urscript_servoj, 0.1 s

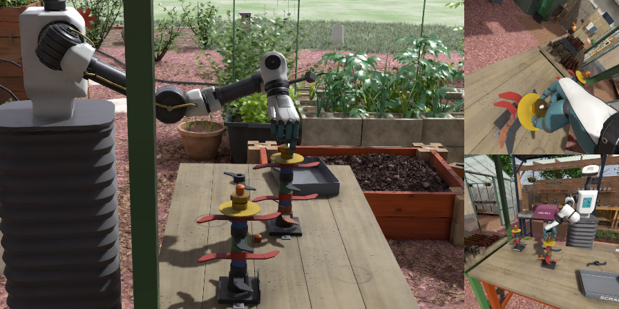R joints 57 3 53 -36 -102 73, 611 -361 237, 0 0 -100, 8 -100 0, 24, tips 15 20 125, 15 75 126, 7 44 74, -10 40 66, -21 39 59. Torso joints 448. Base. Camera 190 -2082 788, 15 94 -31, 99 -15 1
servoj([0.9884, 0.0464, 0.9281, -0.6350, -1.7740, 1.2754])
rq_move(192)
set_thumb([0.015, 0.020, 0.125])
set_index([0.015, 0.075, 0.126])
set_middle([0.007, 0.044, 0.074])
set_ring([-0.010, 0.040, 0.066])
set_little([-0.021, 0.039, 0.059])
set_torso([0.448])
set_base([0.000, 0.000, 0.0000])

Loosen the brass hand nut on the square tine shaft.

servoj([1.0117, 0.0425, 0.8802, -0.6457, -1.7970, 1.3446])
rq_move(203)
set_thumb([0.015, 0.024, 0.124])
set_index([0.015, 0.073, 0.125])
set_ring([-0.010, 0.041, 0.066])
set_base([0.000, 0.000, 0.0001])
